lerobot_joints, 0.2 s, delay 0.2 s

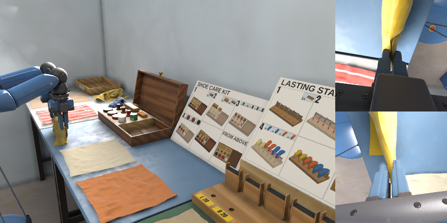R joints -19 0 104 0 -105 110, 413 -99 85, -1 0 -100, 100 -1 -1, 10. L joints -20 1 104 1 -105 -71, 414 93 84, -1 -1 -100, -100 1 1, 8. Torso joints 722. Base. Camera 134 -1362 548, 52 79 -31, 83 -55 0
{"right_j1.pos": -19.3, "right_j2.pos": 0.3, "right_j3.pos": 104.4, "right_j4.pos": 0.0, "right_j5.pos": -105.1, "right_j6.pos": 110.0, "right_grip.pos": 10, "left_j1.pos": -19.8, "left_j2.pos": 0.5, "left_j3.pos": 103.9, "left_j4.pos": 0.5, "left_j5.pos": -105.0, "left_j6.pos": -70.9, "left_grip.pos": 9, "t1.pos": 722.3, "forward.pos": 0.0, "left.pos": 0.0, "turn_left.pos": 0.0}

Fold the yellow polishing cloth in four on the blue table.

{"right_j1.pos": -18.2, "right_j2.pos": 3.0, "right_j3.pos": 96.9, "right_j4.pos": 0.0, "right_j5.pos": -100.3, "right_j6.pos": 108.8, "right_grip.pos": 6, "left_j1.pos": -18.8, "left_j2.pos": 3.3, "left_j3.pos": 96.5, "left_j4.pos": 0.5, "left_j5.pos": -100.3, "left_j6.pos": -71.9, "left_grip.pos": 8, "t1.pos": 722.3, "forward.pos": 0.0, "left.pos": 0.0, "turn_left.pos": 0.0}
